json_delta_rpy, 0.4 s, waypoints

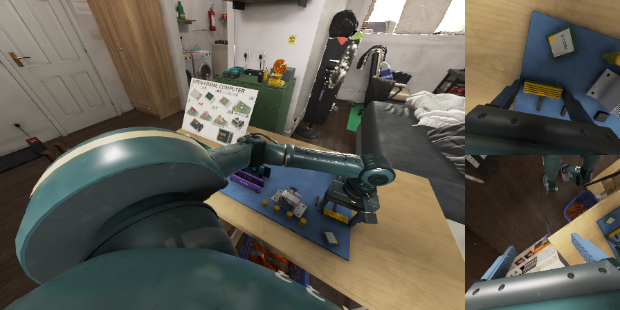R 329 -269 295, 1 1 -100, 0 100 1, 110. L 502 108 24, 0 0 -100, -46 89 0, 84. Base. Head 57 40. Camera 75 71 497, 42 64 -64, 84 -54 0

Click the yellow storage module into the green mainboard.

{"right": {"position": {"x": 0.0, "y": 0.1, "z": 0.1}}, "left": {"position": {"x": 0.1, "y": 0.0, "z": 0.0}, "rotation": {"roll": -0.4, "pitch": 0.3, "yaw": 0.0}, "grip": 0.39}, "base": {"forward": 0.0, "left": 0.1, "turn_left": 0.0}}
